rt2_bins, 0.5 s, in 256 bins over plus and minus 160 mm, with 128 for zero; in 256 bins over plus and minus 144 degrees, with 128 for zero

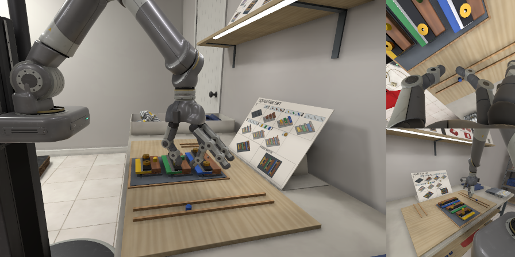R 528 -208 110, 4 -2 -100, 87 -49 5, 24, tips 0 -25 176, 30 124 157, 0 22 178, -30 124 157. Base. Camera 448 -776 341, 16 96 -23, 99 -16 4

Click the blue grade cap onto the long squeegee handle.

0 124 52 110 128 128 157 216 128 128 128 128 128 128 128 128 128 128 128 128 128 128 128
